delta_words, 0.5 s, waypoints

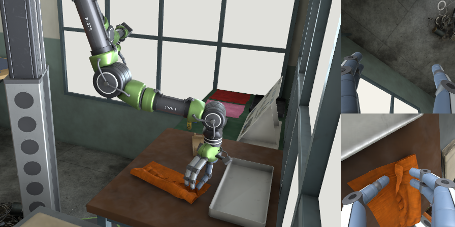R 108 565 851, -38 83 -41, -57 -56 -60, 38, tips 0 -25 145, 12 29 147, -12 30 147. L -345 429 1961, 0 100 0, -97 0 -24, 126, tips 0 75 145, 12 -74 147, -12 -74 147. Base. Camera 593, 2 35 94, 100 -5 0

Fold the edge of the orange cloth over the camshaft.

R right 5 up 43 away 13 tipnear 4 ccw 2 tipleft 4 open 18t500485501i500504500m500503500 L right 0 tipaway 0 B500500500
